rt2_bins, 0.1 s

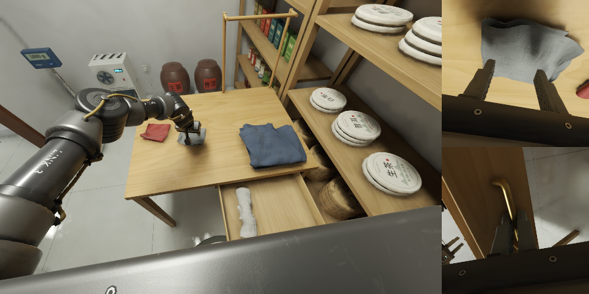R 108 -262 714, 84 0 -54, -54 -2 -84, 8. L 691 52 856, 37 -10 -93, 26 96 0, 56. Base. Head -9 54. Camera 122 -11 1503, 58 -9 -81, -15 -99 0

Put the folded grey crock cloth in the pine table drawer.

0 128 128 128 128 128 128 255 129 128 125 128 128 128 126 128 128 128 128 128
